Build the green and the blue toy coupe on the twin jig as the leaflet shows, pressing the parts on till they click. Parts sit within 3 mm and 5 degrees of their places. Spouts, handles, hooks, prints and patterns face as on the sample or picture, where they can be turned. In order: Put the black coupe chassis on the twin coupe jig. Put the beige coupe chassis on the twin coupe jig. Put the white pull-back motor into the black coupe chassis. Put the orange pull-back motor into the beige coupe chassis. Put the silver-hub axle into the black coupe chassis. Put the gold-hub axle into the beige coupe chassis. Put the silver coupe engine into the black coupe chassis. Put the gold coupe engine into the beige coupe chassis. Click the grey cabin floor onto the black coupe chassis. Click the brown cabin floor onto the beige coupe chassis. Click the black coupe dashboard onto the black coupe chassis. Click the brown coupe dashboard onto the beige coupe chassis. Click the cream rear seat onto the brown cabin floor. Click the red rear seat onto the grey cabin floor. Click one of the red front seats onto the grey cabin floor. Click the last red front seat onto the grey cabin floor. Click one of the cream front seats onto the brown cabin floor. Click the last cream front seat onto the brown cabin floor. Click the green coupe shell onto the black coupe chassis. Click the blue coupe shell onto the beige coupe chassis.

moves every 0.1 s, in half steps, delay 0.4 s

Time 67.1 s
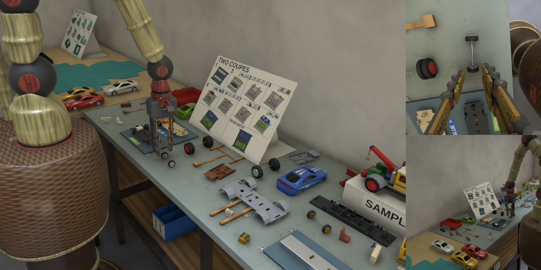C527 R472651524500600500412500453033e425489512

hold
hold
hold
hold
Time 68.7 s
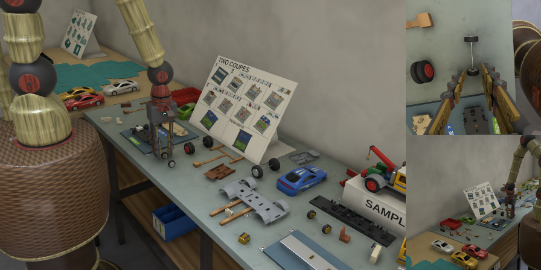C527 R472654523500600500412500453034e427491513

hold
hold
hold
hold
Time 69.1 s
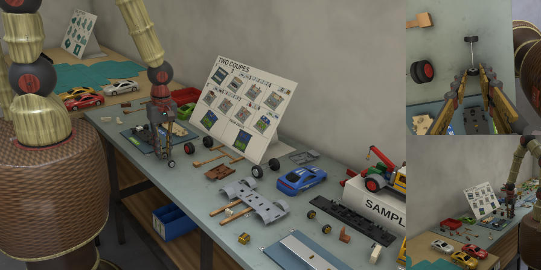C527 R472654524500600500412500453024e428491513

hold
R498490500500500500496
R498480500
R500456500500504498500
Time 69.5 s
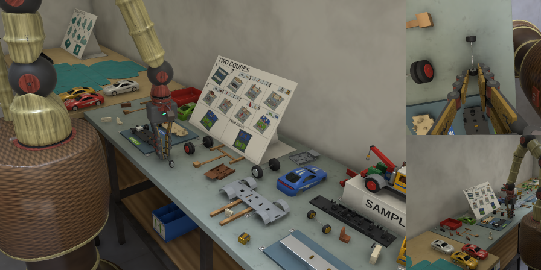C527 R472654524500600500412500453017e428491513

R498436504500508500500
R497418510500520500500
R494420517500532502500
R495438528500546500500
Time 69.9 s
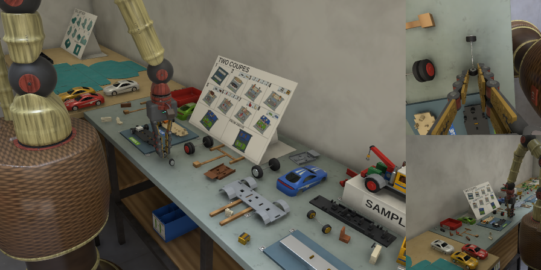C527 R472652524500600500412500453017e426490513

R494464536500558502500
R493484545500566502500
R492494553502568500500
R489496557502570500500
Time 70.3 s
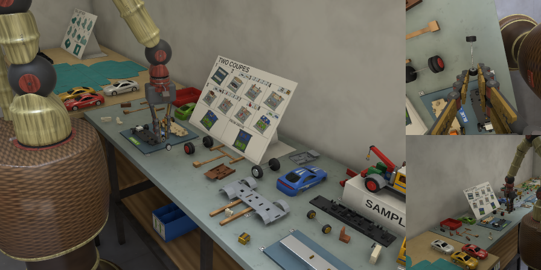C527 R472637526501600499405500468017e414483510

R487496559502570500500
R489498557502570500500
R490504553500570500500
R491518545500566500500
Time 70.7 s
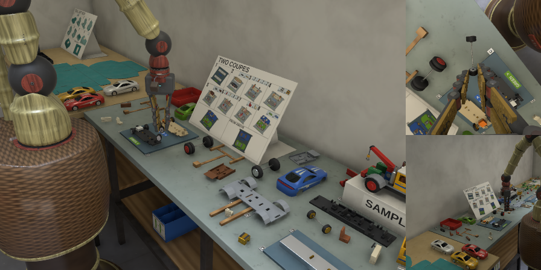C527 R470634536500600499401500512017e411481513

R494532538502560500500
R495544528502550500500
R496550518502538500500
R497540508502524498500
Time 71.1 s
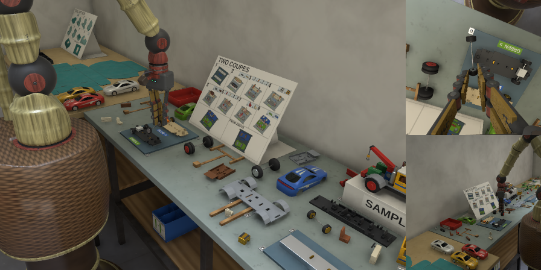C527 R468635547500600499418501557017e412482517

R500522502502512498500
hold
R498500498
R498498498500500500500
